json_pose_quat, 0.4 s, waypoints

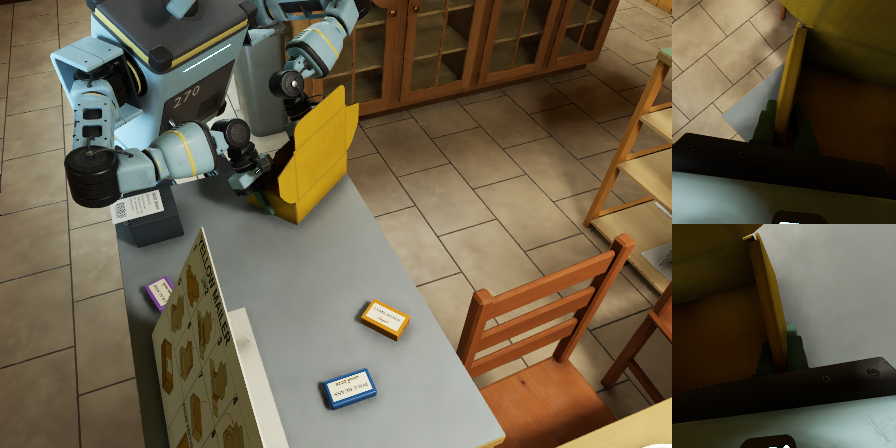R 493 -165 19, 46 2 -89, 5 -100 0, 9. L 483 55 32, 48 2 -88, 7 -100 1, 20. Base. Camera 1179 -841 946, -41 56 -72, 81 58 -1
{"right": {"position": [0.493, -0.165, 0.019], "rotation": [0.007, -0.971, -0.023, -0.238], "gripper": 0.009}, "left": {"position": [0.483, 0.055, 0.032], "rotation": [0.002, -0.968, -0.033, -0.249], "gripper": 0.020}, "base": [0.000, 0.000, 0.000]}

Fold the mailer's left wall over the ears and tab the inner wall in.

{"right": {"gripper": 0.007}, "left": {"gripper": 0.018}}
